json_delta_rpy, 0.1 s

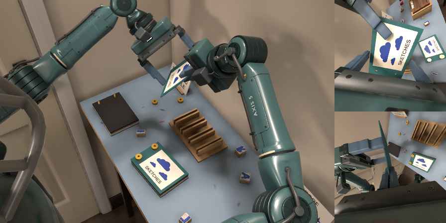R 559 -103 350, 15 69 -71, 0 -71 -70, 2. L 604 -61 321, 0 -71 -70, -43 64 -64, 110. Base. Camera -27 -390 978, 56 33 -76, 47 -88 -4

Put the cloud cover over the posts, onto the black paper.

{"right": {"grip": 0.00}, "left": {"grip": 0.91}}
